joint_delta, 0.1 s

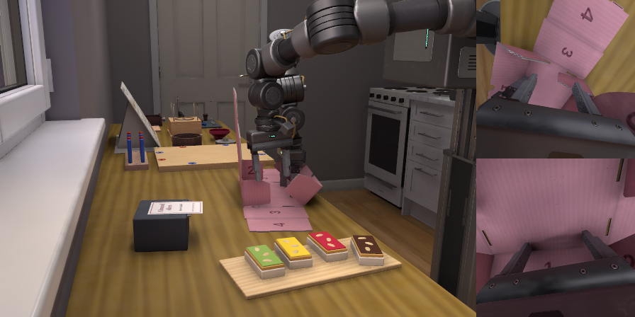R joints 79 1 -118 86 -61 -9 -8, 454 -36 815, 1 0 -100, 6 -100 0, 100. L joints 85 6 -110 75 -71 5 80, 526 80 891, -9 0 -100, 98 18 -9, 70. Torso joints 815. Camera 741 1196 1206, -11 -97 -23, -99 11 0

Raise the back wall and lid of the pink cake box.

R501509517510483499564460 L492491492471501517480501 T498
